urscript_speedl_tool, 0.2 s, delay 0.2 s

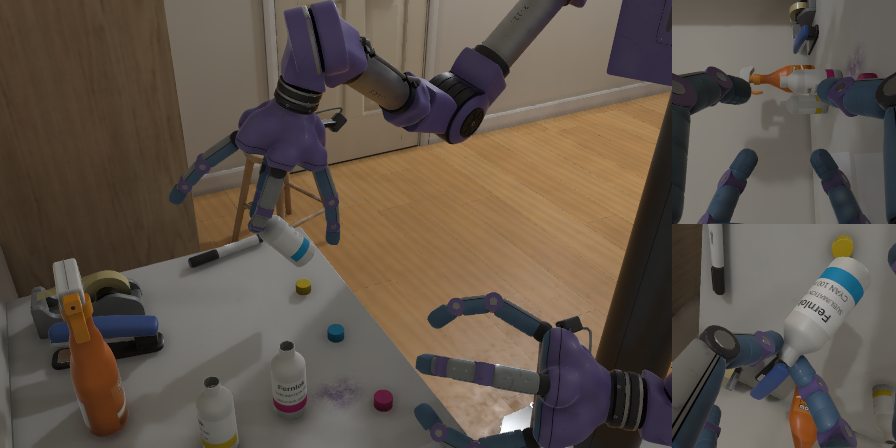R -117 476 784, -34 94 -1, 6 1 -100, 11, tips 0 -14 179, 116 0 177, 0 17 178, -115 0 177. L 111 519 522, -96 3 29, 22 71 67, 84, tips 0 52 179, 52 0 179, 0 -52 179, -51 0 179. Camera 623, 0 53 85, 100 1 0

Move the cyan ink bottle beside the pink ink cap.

speedl(in_tool([0.026, 0.117, -0.046, -0.46, -0.42, -0.87]), a=5) # right
rq_move(254) # right
set_thumb([0.000, 0.000, 0.000]) # right
set_index([0.000, 0.000, 0.000]) # right
set_middle([0.000, 0.000, 0.000]) # right
set_ring([0.000, 0.000, 0.000]) # right
speedl(in_tool([0.000, 0.000, 0.000, 0.00, 0.00, 0.00]), a=5) # left
rq_move(145) # left
set_thumb([0.000, 0.000, 0.000]) # left
set_index([0.000, 0.000, 0.000]) # left
set_middle([0.000, 0.000, 0.000]) # left
set_ring([0.000, 0.000, 0.000]) # left
